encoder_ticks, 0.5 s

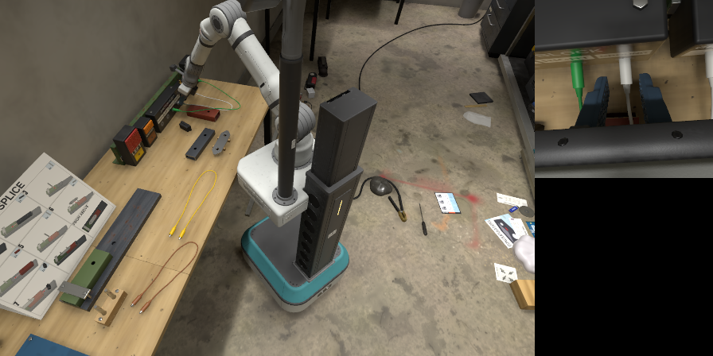R joints -11 43 100 43 17 -65, 690 162 58, 38 27 -89, 59 -80 1, 30. Torso joints 487. Base. Camera -565 578 985, 51 -37 -77, -60 -80 -2
1928,2533,3181,2538,2239,1305,30,487,0,0,2048

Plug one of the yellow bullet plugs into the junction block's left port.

1880,2378,3331,2574,2298,1173,30,487,0,0,2048
